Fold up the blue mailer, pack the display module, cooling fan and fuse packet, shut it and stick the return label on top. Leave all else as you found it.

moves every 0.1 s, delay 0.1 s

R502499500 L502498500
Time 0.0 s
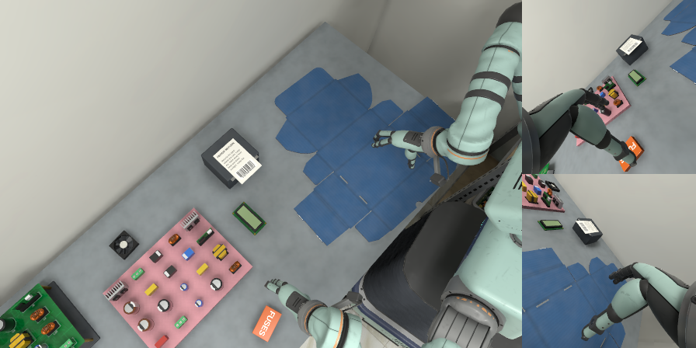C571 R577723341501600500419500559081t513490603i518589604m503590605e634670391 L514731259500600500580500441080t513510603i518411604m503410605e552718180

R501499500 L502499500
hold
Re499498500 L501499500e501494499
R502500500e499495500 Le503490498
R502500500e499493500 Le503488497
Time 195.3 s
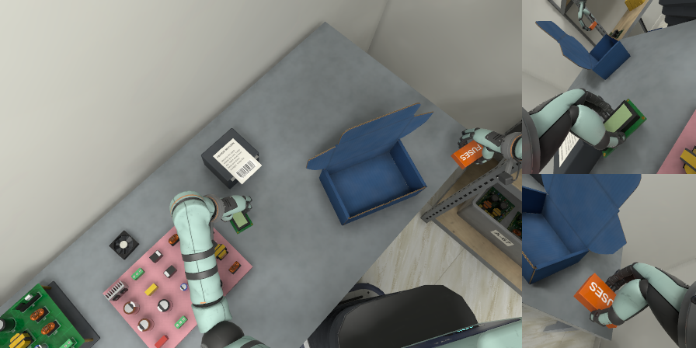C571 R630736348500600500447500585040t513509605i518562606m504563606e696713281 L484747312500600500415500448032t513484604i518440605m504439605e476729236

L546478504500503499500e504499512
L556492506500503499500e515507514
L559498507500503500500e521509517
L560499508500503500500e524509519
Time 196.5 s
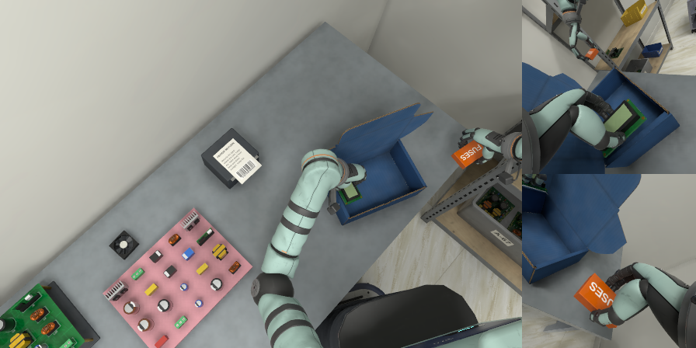C571 R630736348500600500447500585040t513509605i518562606m504563606e696713281 L558742330500600499408499460032t513484604i518440605m504439605e505728265

L539499515501502499500e508477525
L526499510501501499500e507483517
L513499505e505491508
hold
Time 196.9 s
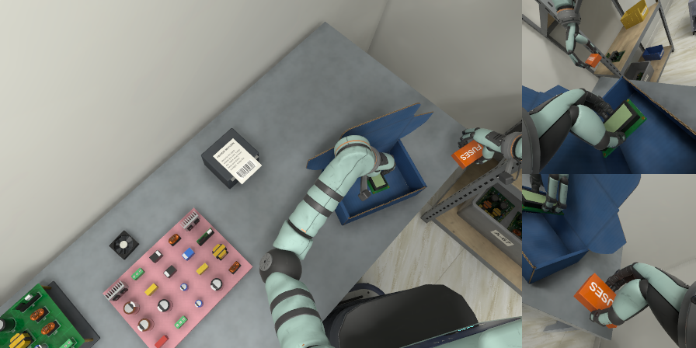C571 R630736348500600500447500585040t513509605i518562606m504563606e696713281 L571742336500600500407500462032t513484604i518440605m504439605e508720273

hold
hold
hold
L499498499
hold
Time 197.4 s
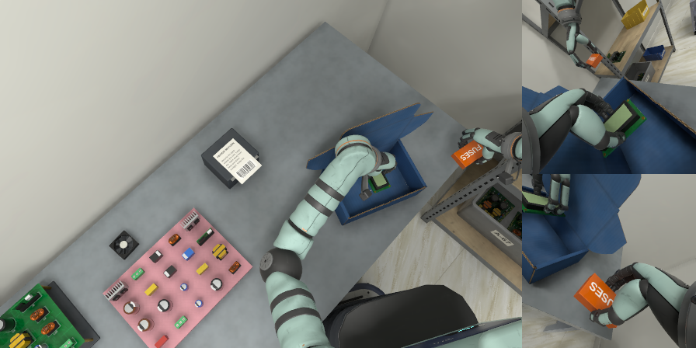C571 R630736348500600500447500585040t513509605i518562606m504563606e696713281 L571742336500600500407501462032t513484604i518440605m504439605e508721273

L498498499
hold
hold
hold
L499510498e498501499
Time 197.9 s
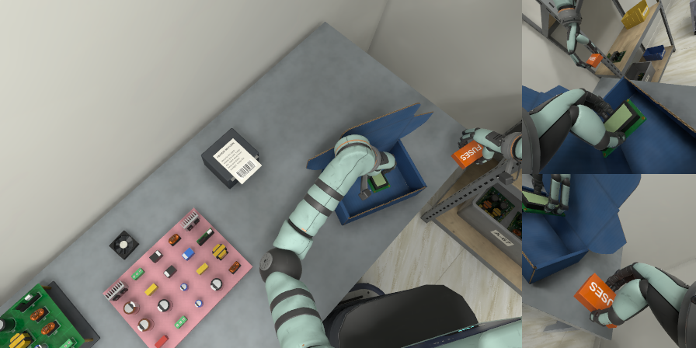C571 R630736348500600500447500585040t513509605i518562606m504563606e696713281 L571742336501600500407501462032t513484604i518440605m504439605e508720273

L499523498m500504499e496503497
L499533498500500500500e499507495
L499538498e499506495
L499535498e500505497
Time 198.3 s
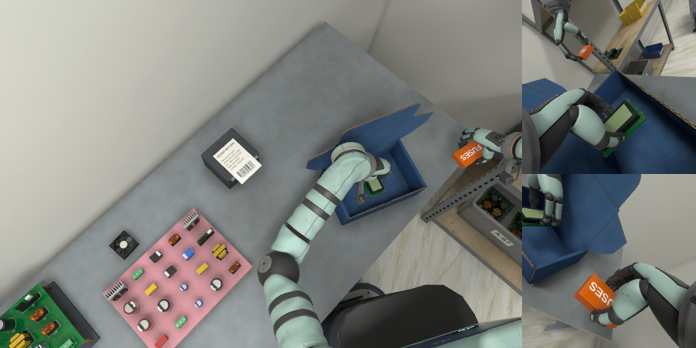C571 R630736348500600500447500585040t513509605i518562606m504563606e696713281 L571756336500600500407500463032t513484604i518440605m504439605e506723271

L499527499500500501500e505507496
L500520499e507507496
L500514498
L499510498
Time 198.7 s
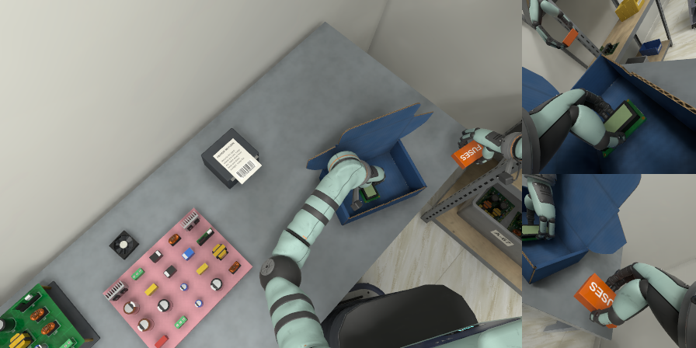C571 R630736348500600500447500585040t513509605i518562606m504563606e696713281 L571767336499600499407499463032t513484604i518440605m504439605e508726269

L499508499
hold
hold
L499500498
Rt501512499i499491498m500496498
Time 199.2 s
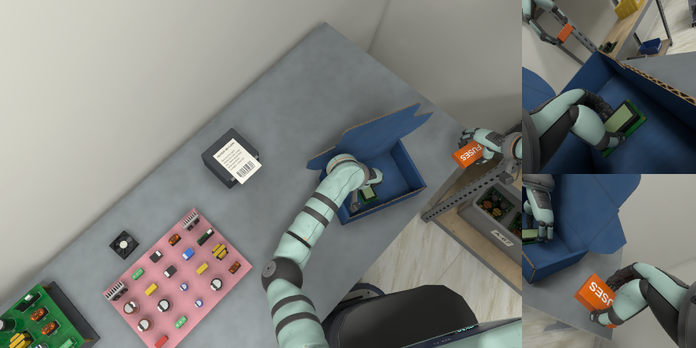C571 R630736348500600500447500585040t513509605i518562606m504563606e696713281 L571769336499600500407499463032t513484604i518440605m504440605e509726268

Lt501492499i500505499m500502499
L499499499t500497500i500502500m500501500
R498497498500501499500 L499498499t500501500i500499500m500499500
L500497499t500501500i500498500m500499500
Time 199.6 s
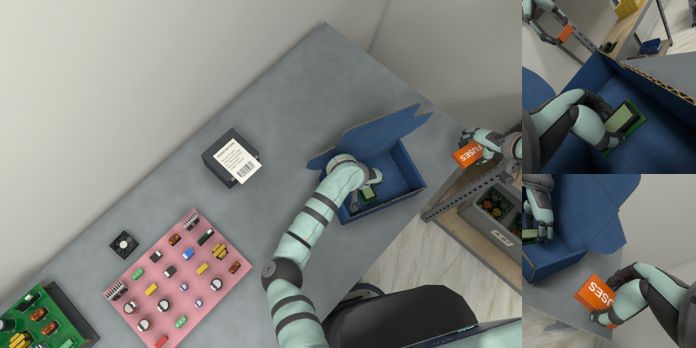C571 R630736347500600500447500585040t513509605i517561605m503562605e695712282 L571769336499600500407499463033t513485604i518440605m504439605e509726268

L499493499t500502500i500498500m500498500
L499483498t500502500i500498500m500497500
L500472498t500505500i500493500m500494500
L500459499t500510500i500488500m500488500
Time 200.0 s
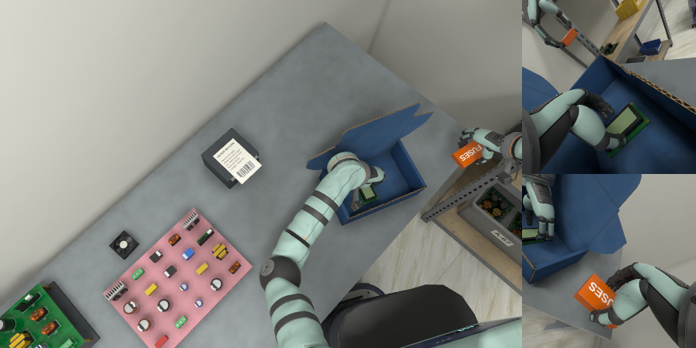C571 R629736347501600500448500585040t513509605i517561605m503562605e695712282 L571762335499600500407499463039t513488604i518436605m504436605e507724270

L497450499t500515500i500484500m500484500
L486455494500496500500t500513500i500486500m500486500
L472466488500490499500
L457482482500484499500
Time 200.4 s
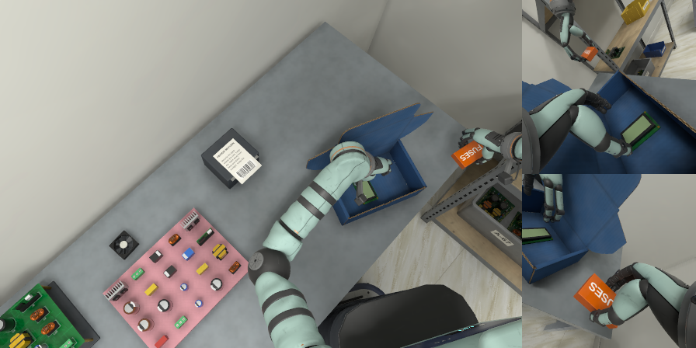C571 R630736348500600500448500585040t513509605i517561605m503562605e695712282 L565744333500600500410500456071t513503604i518419606m504419605e498718271

L446496478500481500500e459508467
L442502476499479500500e461510461
L442502477499479500500
R500499499 L442503478500479500500
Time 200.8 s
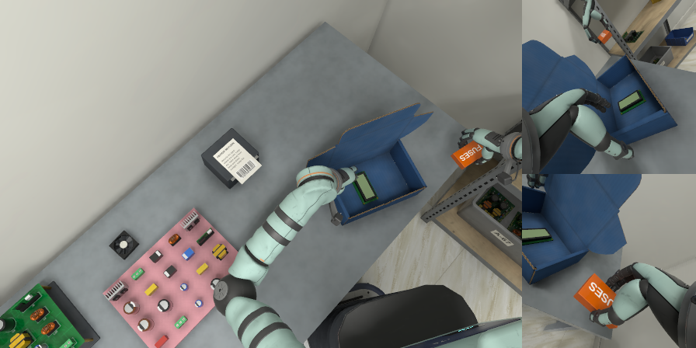C571 R629736347501600500448500585040t513509605i517561605m503562605e695712282 L541743324500600500428500431073t513504604i518418606m504418605e480721255

L442503479500479500500
L441502480499479500500e473498457
L440502482499478501500e478496458
L440502485499478501500e480493461
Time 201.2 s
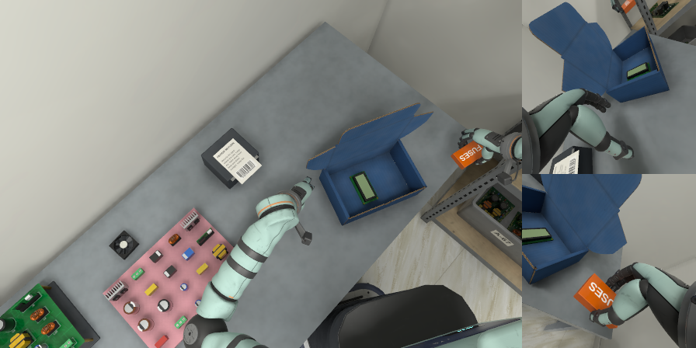C571 R629736347501600500448500585040t513509605i517561605m503562605e695712282 L515745315500600500454500411073t513504604i518418606m504418605e467720235

L439501487500479500500e483491463
L439501488500479500500e486490466
Rt500512499m500497500 L439501488500479501500e489489469
L439501489500479501500e491490473
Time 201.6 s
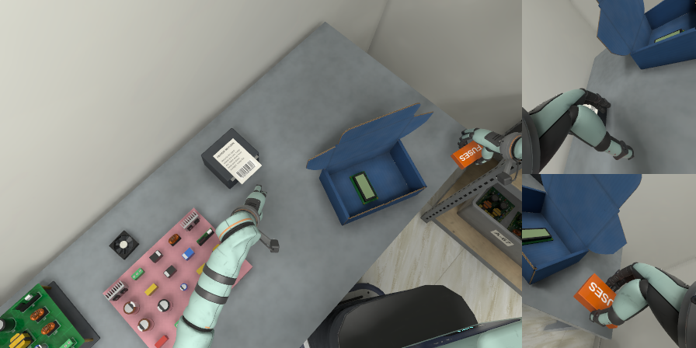C571 R629736347501600500448500585040t513509605i517561605m503562605e695712282 L489745310500600500484500401073t513504604i518418606m504418605e460716219

L439501489500478501500e493491477
L440501488500478501500e495492480
L440500488500479501500e496492484
L439500488499479501500e497493488
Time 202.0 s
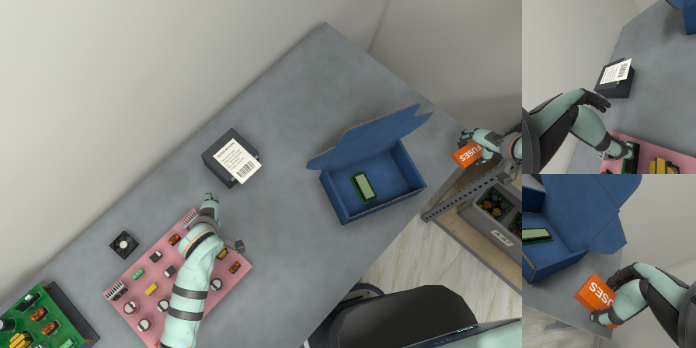C571 R629736347501600500448500585040t512509605i517561605m503562605e695712282 L462746306500600500516500401073t513504604i518418606m504418605e458712210

L439501488500479501500
L439501489500478501500
L440501488500478501500
L440500488500479501500
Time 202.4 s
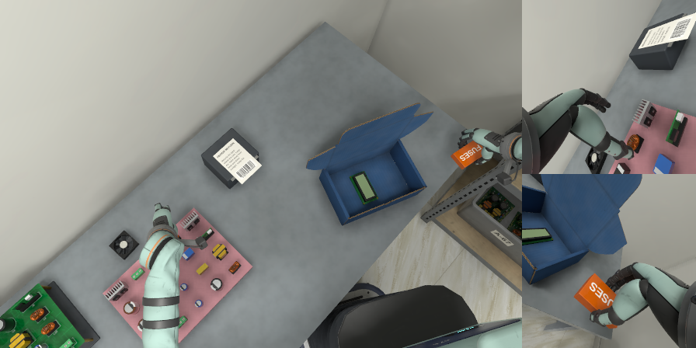C571 R629736347501600500448500585040t512509605i517561605m503562605e695712282 L435746301500600500547500412073t513504604i518418606m504418605e456709207

L439500489500479501500
L441502489500479501500
L445506489500480501500
L463519492499486501500
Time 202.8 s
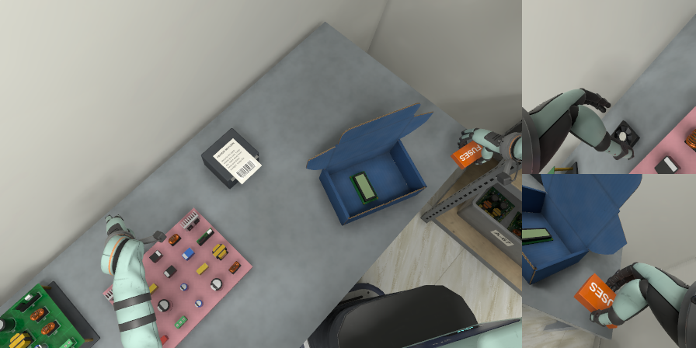C571 R629736347501600500448500585040t512509605i517561605m503562605e695712282 L409747297501600500572500430073t513504604i518418606m504418605e455707212

L482532495499493501500
L494534497
L499527498
L501515499
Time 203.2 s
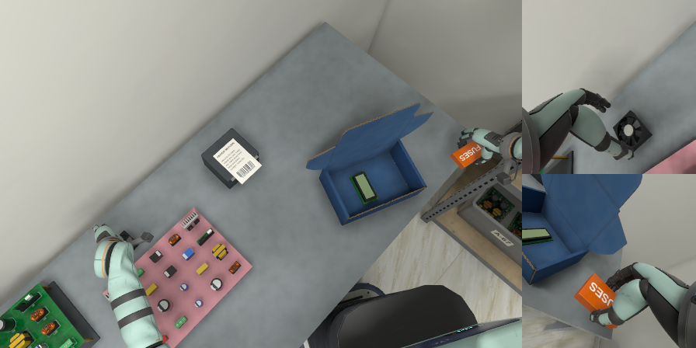C571 R629736347501600500448500585040t512509605i517561605m503562605e695712282 L404761296500600499576499435073t513504604i518418606m504418605e458712216

hold
hold
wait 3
L501498499
L502498499
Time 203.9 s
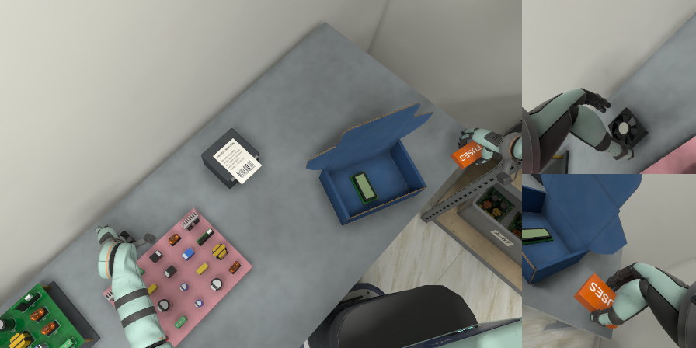C571 R629736347501600500448500585040t512509605i517561605m503562605e695712282 L405762296500600499576500435073t513504604i518418606m504418605e458713216

hold
hold
R491500498500501500500 L500507499501498500500t500497500i500502500m500503500
R479502497500502500500 L500515498501497500500t500495500i500504500m500505500
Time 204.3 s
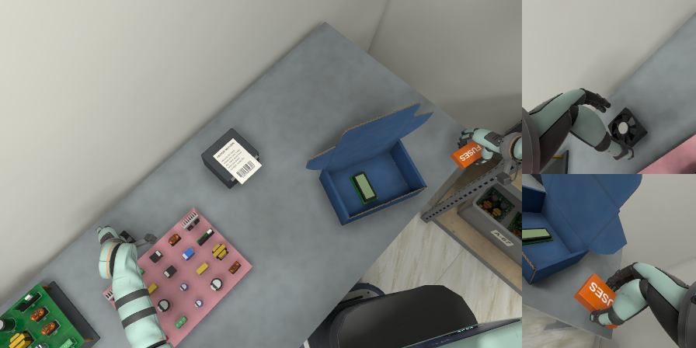C571 R628736347501600500448501585040t512509605i517561605m503562605e694713283 L405764296500600500577500436072t513503604i518419606m504419605e459714216

R467504495500503501500 L500516499t500495500i500504500m500505500
R457505493501505501500e471517519 L500513499t500495500i500504500m500505500
R452506492501506500500e463519521 L501506499t500495500i500504500m500505500
R450506492500506500500e459517521 L501501499t500495500i500504500m500505500
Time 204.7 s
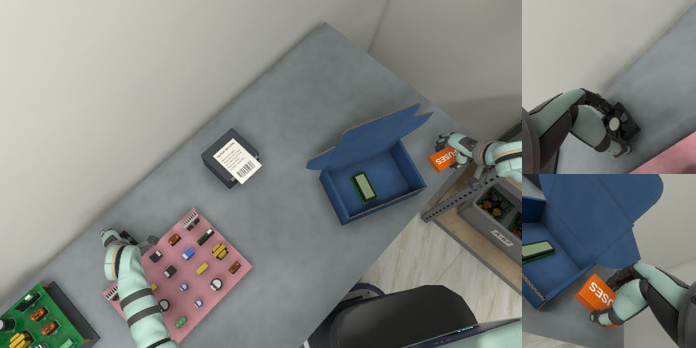C571 R610739345501600500454500589040t512509605i517561605m503562605e682719291 L405770295500600500578500437060t513497604i518424606m504425605e460716217

R452505493500505501500e458515519 Lt500495500i500504500m500505500
R455505493500505501500 Lt500495500i500504500m500505500
R466504494500504501500 Lt499500500i500504500m499500500
R477502496501502501500 Lt500501500i500504500m500499500
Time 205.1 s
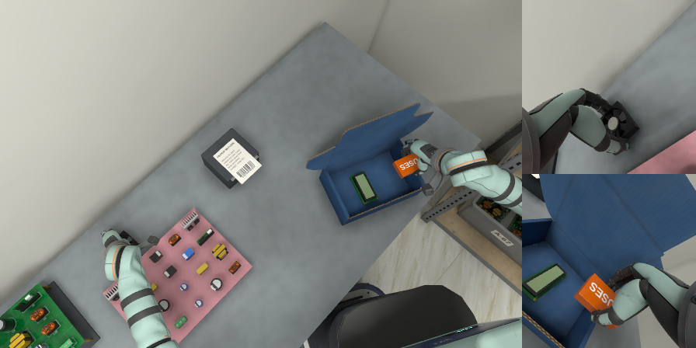C571 R590742342500600500461500592040t512509605i517561605m503562605e665725298 L405770295500600500578500437053t513494604i518428606m503428605e460716217

R490500497 Lt500496500i500501500m500501500
R499499498500501500500 Lt500491500i500502500m500503500
Lt501486500i500505500m500504500
Li500506500m500504500
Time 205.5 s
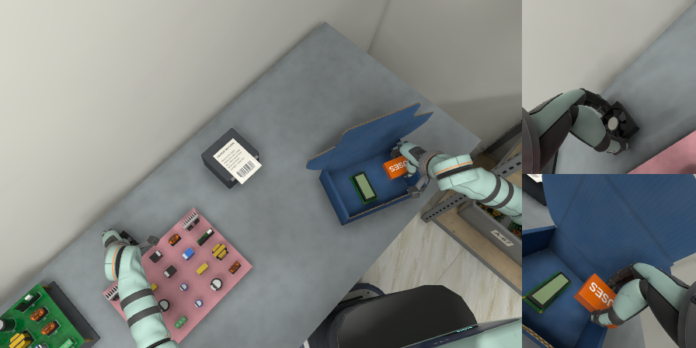C571 R587742342500600500462500593040t512509605i517561605m503562605e662726298 L405770295500600500578500437052t513492605i518428606m503428605e460716217

Li500507499m500505499
L501497500m500506499
L501493500
L501485499t500489499
L501471499
